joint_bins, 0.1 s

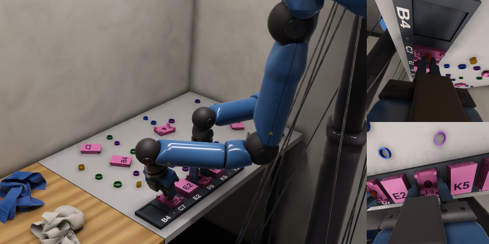R joints -53 5 88 0 -94 73, 315 92 31, 0 -1 -100, -35 -94 0, 47. L joints 20 -1 94 23 -110 55, 370 234 46, -16 -44 -88, 94 -34 0, 13. Torso joints 767. Base. Camera -34 1447 966, 26 -85 -46, -95 -32 5

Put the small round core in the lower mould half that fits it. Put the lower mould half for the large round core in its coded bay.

128 129 126 128 129 128 120 128 129 126 128 129 127 16 128 128 128 128
